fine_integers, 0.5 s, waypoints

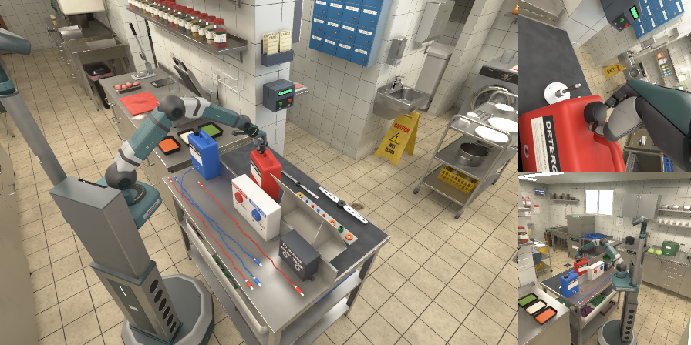R 626 -405 271, -8 -29 -96, 97 -24 -1, 17, tips 21 25 124, 16 69 125, 7 45 63. Base. Camera -549 -802 1138, 72 26 -64, 34 -94 1
62599,-40467,27102,23141,18188,-3615,1708,2097,2511,12371,1579,6950,12496,656,4488,6309,0,0,0

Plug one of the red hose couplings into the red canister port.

62255,-40431,27284,23138,18080,-3473,0,2025,6886,10401,2452,2138,10154,658,4490,6299,13,0,-24
